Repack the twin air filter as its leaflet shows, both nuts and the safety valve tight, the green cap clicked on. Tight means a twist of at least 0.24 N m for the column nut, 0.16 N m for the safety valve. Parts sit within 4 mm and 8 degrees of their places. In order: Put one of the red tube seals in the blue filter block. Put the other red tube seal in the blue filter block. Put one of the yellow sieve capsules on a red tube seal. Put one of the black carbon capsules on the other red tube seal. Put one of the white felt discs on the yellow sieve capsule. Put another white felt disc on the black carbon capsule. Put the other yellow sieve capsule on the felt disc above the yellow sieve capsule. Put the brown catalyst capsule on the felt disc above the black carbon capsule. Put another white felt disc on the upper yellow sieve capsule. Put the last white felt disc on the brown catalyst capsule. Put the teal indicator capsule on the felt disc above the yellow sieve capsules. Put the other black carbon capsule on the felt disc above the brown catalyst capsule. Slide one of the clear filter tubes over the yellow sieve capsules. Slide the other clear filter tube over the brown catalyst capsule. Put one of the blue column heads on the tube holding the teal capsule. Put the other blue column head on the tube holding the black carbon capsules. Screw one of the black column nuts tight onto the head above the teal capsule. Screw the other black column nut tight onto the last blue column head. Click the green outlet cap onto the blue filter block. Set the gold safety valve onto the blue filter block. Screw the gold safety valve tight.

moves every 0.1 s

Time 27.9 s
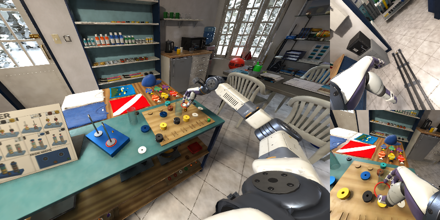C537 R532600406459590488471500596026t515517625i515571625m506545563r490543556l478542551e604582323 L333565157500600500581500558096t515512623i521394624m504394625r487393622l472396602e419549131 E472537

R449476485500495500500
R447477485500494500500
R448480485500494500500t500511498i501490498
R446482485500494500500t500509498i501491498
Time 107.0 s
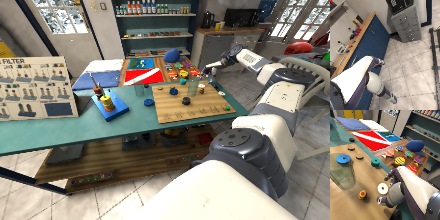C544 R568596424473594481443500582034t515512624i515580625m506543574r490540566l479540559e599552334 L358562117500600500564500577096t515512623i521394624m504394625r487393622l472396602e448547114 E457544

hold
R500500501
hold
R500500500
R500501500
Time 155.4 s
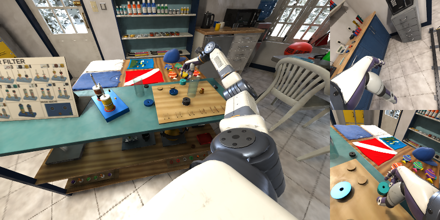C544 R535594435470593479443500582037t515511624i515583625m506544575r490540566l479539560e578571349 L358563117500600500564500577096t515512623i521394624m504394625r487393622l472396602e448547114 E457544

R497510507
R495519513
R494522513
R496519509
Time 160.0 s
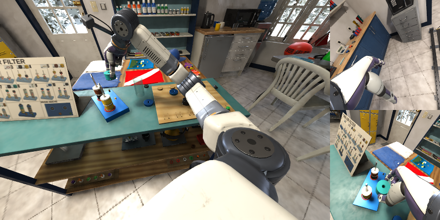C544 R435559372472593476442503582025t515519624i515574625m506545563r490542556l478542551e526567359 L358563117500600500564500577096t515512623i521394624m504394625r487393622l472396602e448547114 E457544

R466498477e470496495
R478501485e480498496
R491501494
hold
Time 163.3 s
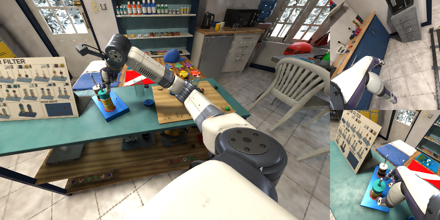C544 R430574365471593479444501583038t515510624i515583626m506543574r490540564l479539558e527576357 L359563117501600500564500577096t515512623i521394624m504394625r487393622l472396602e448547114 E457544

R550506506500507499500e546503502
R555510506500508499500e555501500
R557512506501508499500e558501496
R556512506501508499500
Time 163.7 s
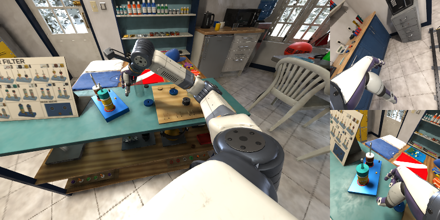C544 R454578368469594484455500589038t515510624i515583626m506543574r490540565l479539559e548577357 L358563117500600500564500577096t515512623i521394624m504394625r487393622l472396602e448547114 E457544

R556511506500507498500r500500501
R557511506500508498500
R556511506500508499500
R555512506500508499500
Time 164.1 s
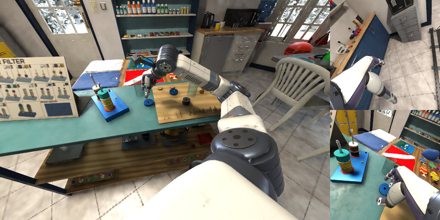C544 R474582370469594487464501593038t515510624i515583626m506543574r490540566l479539559e573574351 L358563117500600500564500577096t515512623i521394624m504394625r487393622l472396602e448547114 E457544

R556512506500508498500
R556511505500507498500
R556511505500508499500
R557510506501508499500e542419444
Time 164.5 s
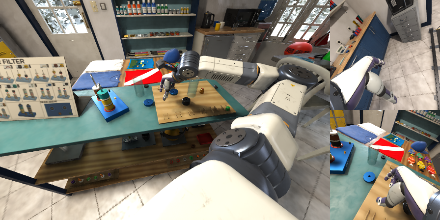C544 R500588373470595492476501597038t515510624i515583626m506543574r490540566l479539559e599550334 L358563117500600500564500577096t515512623i521394624m504394625r487393622l472396602e448547114 E457544

R557510506501508499500
R557510507500508499500
R556511507500508499500
R549509506501507499500
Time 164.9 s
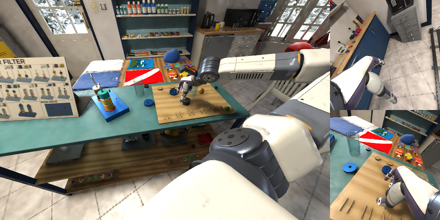C544 R523592376470595496487500599038t515510624i515583626m506543574r490540566l479539559e609528313 L358563117500600500564500577096t515512623i521394624m504394625r487393622l472396602e448547114 E457544

R537507504501505499500
R522505502500504499500
R509502501
R502501501
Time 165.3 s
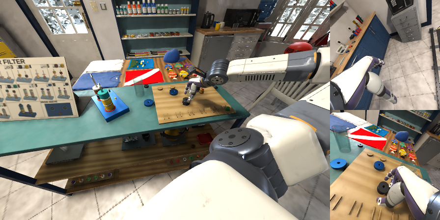C544 R531594377471596497491500600038t515510624i515583626m506543574r490540566l479539559e611523305 L358563117500600500564500577096t515512623i521394624m504394625r487393622l472396602e448547114 E457544

hold
R500500500
R500501501
R502509508
R504517514
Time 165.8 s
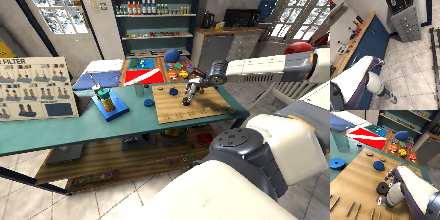C544 R531596379471596497491500600038t515510624i515583626m506543574r490540566l479539559e610524306 L358563117500600500564500577096t515512623i521394624m504394625r487393622l472396602e448547114 E457544

R504521514
R503519510
R501517505
R500514501
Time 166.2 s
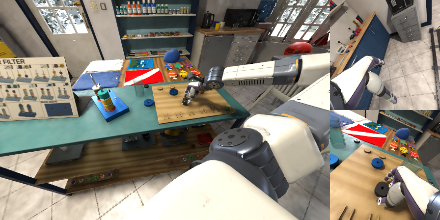C544 R532604382471596497491500600038t515510624i515583626m506543574r490540566l479539559e610527311 L358563117500600500564500577096t515512623i521394624m504394625r487393622l472396602e448547114 E457544

R500509500
hold
hold
hold
Rt500512500i500488500
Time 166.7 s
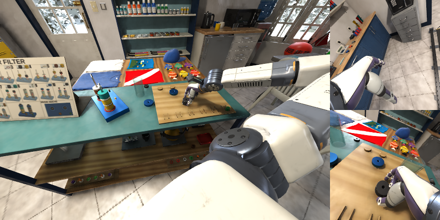C544 R532605382471596497491500600037t515511624i515582626m506543574r490540566l479539559e610528312 L358563117500600500564500577096t515512623i521394624m504394625r487393622l472396602e448547114 E457544

hold
Rt500511500i500489500
Rt500500499i500497499
Rt501505499i501491498m500500499r500501498l500500499
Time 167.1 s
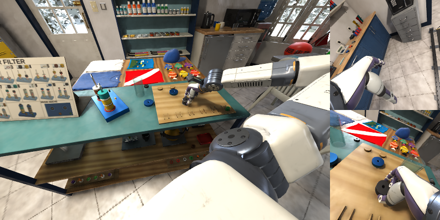C544 R532605382471596497491500600026t515517624i515574626m506543574r490540566l479539559e610528312 L358563117500600500564500577096t515512623i521394624m504394625r487393622l472396602e448547114 E457544

Rt501511498i502486497m500500497r500500497l501500497
Rt501515497i501486497r500500497
Rt501516497i501486497m500500497r500500497l501501497
Rm500500497r500500497
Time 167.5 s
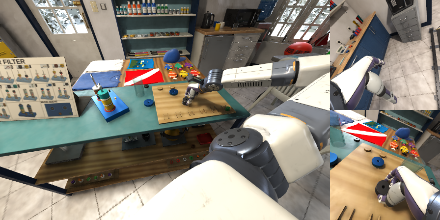C544 R532605382471596497491500600025t515518624i515573625m506543570r490540562l479539556e610528312 L358563117500600500564500577096t515512623i521394624m504394625r487393622l472396602e448547114 E457544

Rm500500497r500500497l500500498
R498494500m500500497r500500497l500500498
R495484500
R484475501500499500500m500500497r500501497l500501498
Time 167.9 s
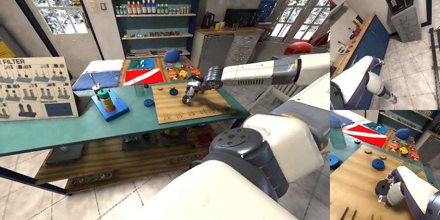C544 R531601382471596497491500600025t515518624i514572625m506543567r490540559l479540553e610528311 L358563117500600500564500577096t515512623i521394624m504394625r487393622l472396602e448547114 E457544

R470472501500498500500
R457474502499497500500
R450478503499497500500m500501498r499501499l500501499
R447480503499497500500
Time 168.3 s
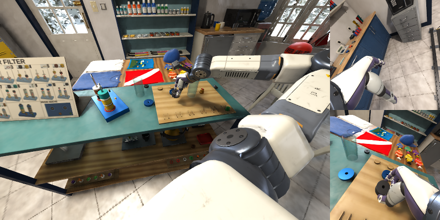C544 R513591383471596495487501599025t515518624i514572625m506544564r490541557l478541552e606535322 L358563117501600500564500577096t515512623i521394624m504394625r487393622l472396602e448547114 E457544

R447481503500497500500
R447481503m500501499r500501499
R447481503500498500500e443576551
R446481503499497500500e433556544
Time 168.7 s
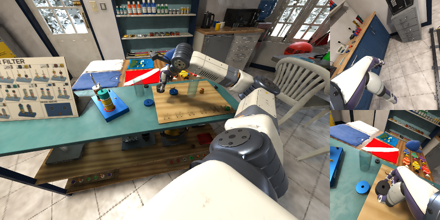C544 R494584384471595494485502599026t515518624i514572625m506545563r490542556l478541551e589564343 L358563117500600500564500577096t515512623i521394624m504394625r487393622l472396602e448547114 E457544

R445480502500497500500e432531536
R446481501500497500500
R446480501500497500500
R446481502500497500500
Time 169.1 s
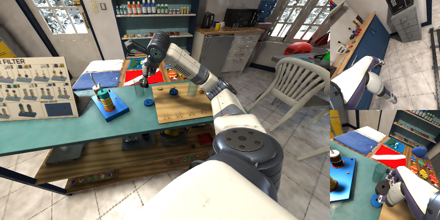C544 R469575385471595492480503598026t515518624i514572625m506545563r490542556l478541551e562573355 L359563117501600500564500577096t515512623i521394624m504394625r487393622l472396602e448547114 E457544

R446481502500497500500
R446481502500497500500t499515497r500501499
R447480502500497500500
R447481502500498500500
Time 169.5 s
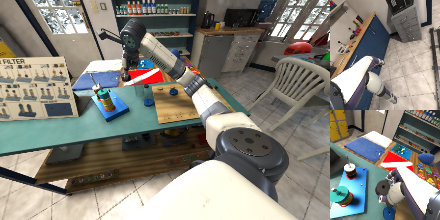C544 R447567386472596490475503597026t514518624i514572625m506545563r490543556l478541551e537570359 L358563117500600500564500577096t515512623i521394624m504394625r487393622l472396602e448547114 E457544

R447481502500498500500
R447483502500498500500
R446484503500498501500t502515498
R446487503501498501500
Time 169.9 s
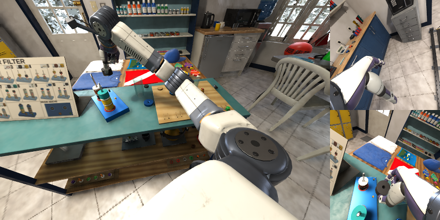C544 R425560386473596488472504596026t514518624i514572625m506545563r490543556l478541551e515562357 L359563117500600500564500577096t515512623i521394624m504394625r487393622l472396602e448547114 E457544

R446491502501498501500
R451495502
R461499502
R475501502500500501500
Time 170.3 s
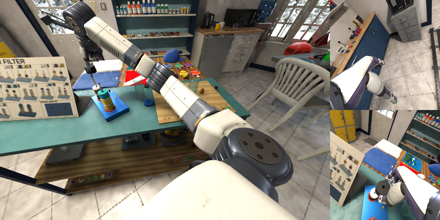C544 R407558387473596488471504595026t514518624i514572625m506545563r490543556l478541551e497555350 L359563117501600500564500577096t515512623i521394624m504394625r487393622l472396602e448547114 E457544

R490501502
R498500502
R501500501e504498502
hold
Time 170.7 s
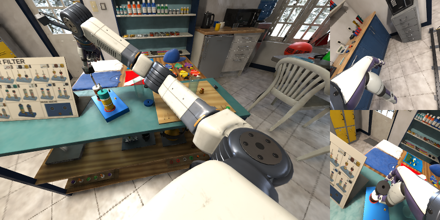C544 R405558387473595488471504595026t514518624i514572625m506545563r490543556l478541551e495553349 L358563117500600500564500577096t515512623i521394624m504394625r487393622l472396602e448547114 E457544

hold
R499505499
R498509499
R499513499
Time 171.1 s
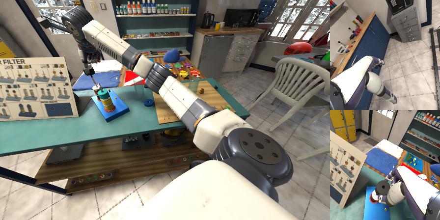C544 R405560387473595488471504596026t514518624i514572625m506545563r490543556l478541551e496554349 L358563117500600500564500577096t515512623i521394624m504394625r487393622l472396602e448547114 E457544

R500516499
R500525500
R500533500
R500534500
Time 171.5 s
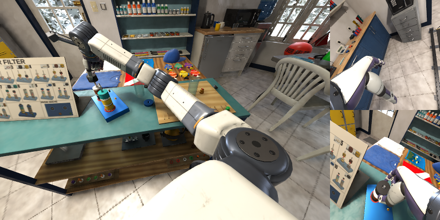C544 R405572387473595488471504596026t514518624i514573625m506545563r490543556l478541551e498561350 L358563117500600500564500577096t515512623i521394624m504394625r487393622l472396602e448547114 E457544

R500528500
R500520500
R500513500
R500506500
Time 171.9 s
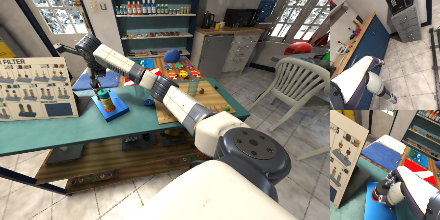C544 R405579387473595488471504596026t514518624i514573625m506545563r490543556l478541551e500567351 L358563117500600500564500577096t515512623i521394624m504394625r487393622l472396602e448547114 E457544

hold
hold
Rt501511498i502489498
R500500500t500504500i500496500
Rt500499500i500501500
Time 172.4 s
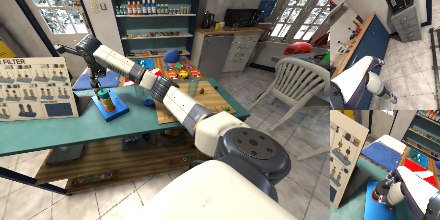C544 R405579387473595488471504596027t514517624i514573625m506545563r490543556l478541551e500567351 L358563117500600500564500577096t515512623i521394624m504394625r487393622l472396602e448547114 E457544

Rt500497500i500503500
Rt500495500i500505500
Rt501486500i500515500m500499505r500498504l500499502
Rt501490500i500513500m500498507l501498505
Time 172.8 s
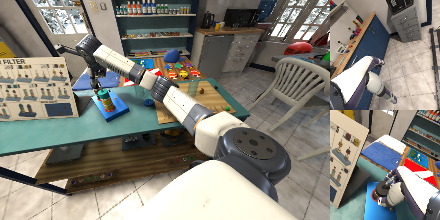C544 R405579387473595488471504596042t514507625i514585626m506544565r490542558l478541552e500567351 L358563117500600500564500577096t515512623i521394624m504394625r487393622l472396602e448547114 E457544

Rm500498507r500498507l500499504
Rm500500506
Rm500500504r500500504l500500502
R500499500m500501503r500500502
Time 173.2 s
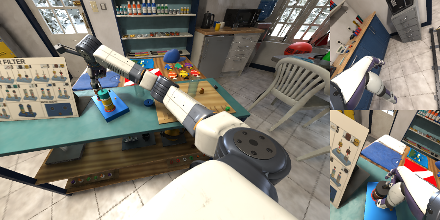C544 R405579387473595488471504596047t515504624i514589625m506543573r490540564l478540557e500567351 L358563117500600500564500577096t515512623i521394624m504394625r487393622l472396602e448547114 E457544

R501491500r500500502
R504484501m500500501r500500502l500500502
R513482503
R524487506501500500500
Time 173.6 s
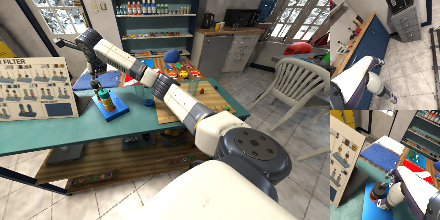C544 R409574388473595488471503596047t515504624i514589625m506543574r490540566l478540559e501565351 L359563117501600500564500577096t515512623i521394624m504394625r487393622l472396602e448547114 E457544

R537494510l501500501e532502514
R547500513501500499500
R552503514
R552502514501499500500
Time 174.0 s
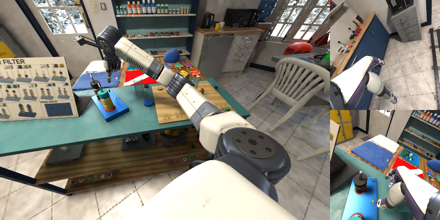C544 R425573392473596490471502596047t515504624i514589625m506543574r490540566l479540559e516568357 L358563117500600500564500577096t515512623i521394624m504394625r487393622l472396602e448547114 E457544

R551502513501499500500
R551502513
R550502513501500499500
R549502513
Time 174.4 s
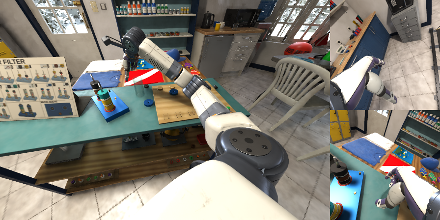C544 R448574398473596492470500596047t515504624i514589625m506543574r490540566l479540559e535571359 L358563117500600500564500577096t515512623i521394624m504394625r487393622l472396602e448547114 E457544

R538502510
R526501507
R513500504
hold
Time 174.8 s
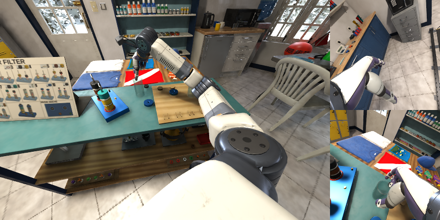C544 R458574401474596492470500595047t515504624i514589625m506543574r490540566l479540559e545572359 L358563117500600500564500577096t515512623i521394624m504394625r487393622l472396602e448547114 E457544

hold
hold
R501510508
R501518516e504503499
R502521515
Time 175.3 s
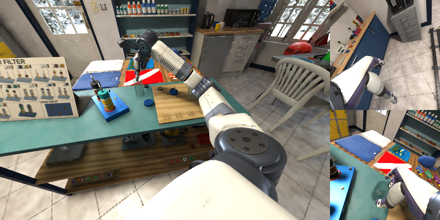C544 R458578404474596492470500595047t515504624i514589625m506543574r490540566l479540559e546573359 L358563117500600500564500577096t515512623i521394624m504394625r487393622l472396602e448547114 E457544

R501518509
R500517503
R500515501
R500509500
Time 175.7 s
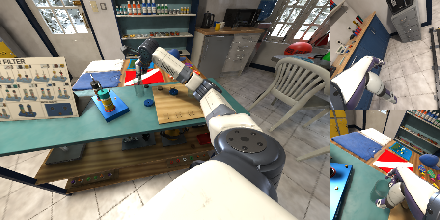C544 R458584407474596492470500595047t515504624i514589625m506543574r490540566l479540559e548576358 L358563117500600500564500577096t515512623i521394624m504394625r487393622l472396602e448547114 E457544

hold
hold
Rt500506500i501494500
Rt500512500i501488500
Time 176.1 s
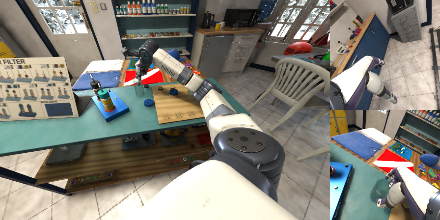C544 R459586406474596492470500595042t515508624i515585625m506543574r490540566l479540559e548576358 L358563117500600500564500577096t515512623i521394624m504394625r487393622l472396602e448547114 E457544

Rt500512500i500488500
Rt500499500i500499500
Rt500503500i500496500m500500499r500500499l500500499
Rt501510499i501491499m500500497r500500497l500500497
